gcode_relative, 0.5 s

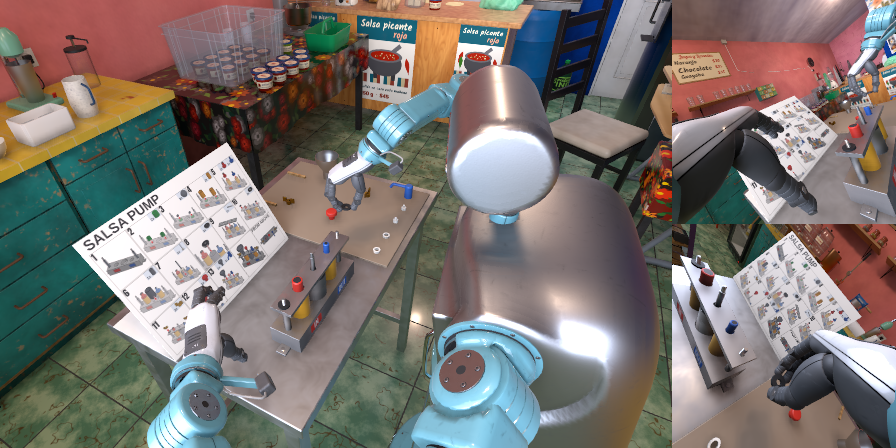R 425 -203 161, 0 0 -100, 94 33 -1, 17, tips 15 28 124, 21 61 125, 4 60 125. L 488 193 176, 15 -62 -77, -64 53 -56, 96, tips 15 12 123, 21 -106 124, 4 -106 125. Base. Camera 153 509 730, 30 -71 -63, -93 -36 -3

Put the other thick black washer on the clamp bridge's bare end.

T1 G91 G1 X-2.2 Y61.4 Z-9.6 A-0.3 B-0.3 C-9.1 S2.8
